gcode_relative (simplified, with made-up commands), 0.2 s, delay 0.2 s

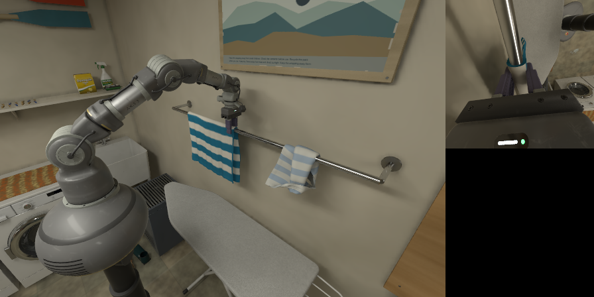R 450 -483 1443, 1 -1 -100, -71 70 -1, 28. Camera -493 -482 1831, 89 5 -46, 3 -100 -3

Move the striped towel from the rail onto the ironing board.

G91 G1 X-28.2 Y-28.3 Z0.1 A0.0 B0.0 C0.0 S26.8
